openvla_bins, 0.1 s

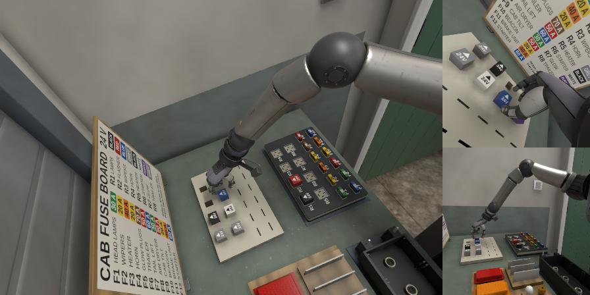R 4 128 764, 20 61 77, -92 39 -8, 24, tips 13 14 104, 13 64 105, 5 37 62, -8 34 55. Base. Camera 737, -19 -61 -77

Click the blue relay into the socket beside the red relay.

128 128 128 128 128 128 77 128 128 128 128 128 128 128 128 128 128 128 128 128 128 128
